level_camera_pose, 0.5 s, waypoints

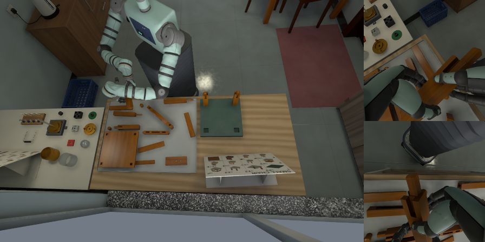R -497 1051 649, -52 56 -64, 56 79 25, 26, tips 13 20 104, 17 58 105, 3 59 105. L -497 1054 609, 56 79 25, 80 -59 9, 46, tips 13 -10 104, 18 -69 105, 3 -69 106. Base. Camera 2007, -11 92 37, 99 12 0
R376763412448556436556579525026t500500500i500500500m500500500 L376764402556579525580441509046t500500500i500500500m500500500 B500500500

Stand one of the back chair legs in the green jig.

R376763412448556436556579525011t503529489i500478492m501491497 L372759401556579525580441509048t500501500i500499500m500499500
